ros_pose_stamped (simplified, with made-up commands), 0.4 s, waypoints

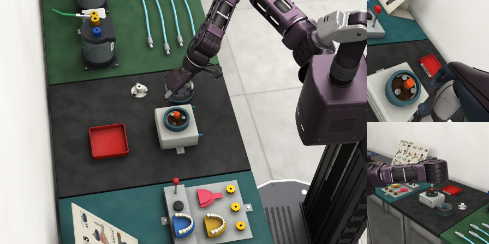R 455 -152 124, 0 -1 -100, 91 42 0, 22, tips 14 15 91, 14 61 92, 6 37 63, -8 33 56, -18 33 50. Base. Camera 592 980 1566, -8 -58 -81, -100 9 3
pose: {position: {x: 0.4548, y: -0.1522, z: 0.1242}, orientation: {x: 0.538, y: 0.843, z: -0.002, w: 0.003}}
gripper: {position: 0.0217}
thumb: {thumb_x: 0.0137, thumb_y: 0.0146, thumb_z: 0.0911}
index: {index_x: 0.0138, index_y: 0.0612, index_z: 0.0918}
middle: {middle_x: 0.0056, middle_y: 0.0367, middle_z: 0.0627}
ring: {ring_x: -0.0083, ring_y: 0.0332, ring_z: 0.0562}
little: {little_x: -0.0181, little_y: 0.0326, little_z: 0.0503}
base: {forward: 0.0000, left: 0.0000, turn_left: 0.000}

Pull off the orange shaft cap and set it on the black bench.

pose: {position: {x: 0.4600, y: -0.1161, z: 0.1191}, orientation: {x: 0.587, y: 0.810, z: 0.003, w: 0.002}}
gripper: {position: 0.0175}
thumb: {thumb_x: 0.0147, thumb_y: 0.0186, thumb_z: 0.0904}
index: {index_x: 0.0141, index_y: 0.0599, index_z: 0.0916}
middle: {middle_x: 0.0046, middle_y: 0.0367, middle_z: 0.0627}
ring: {ring_x: -0.0082, ring_y: 0.0332, ring_z: 0.0542}
little: {little_x: -0.0171, little_y: 0.0326, little_z: 0.0503}
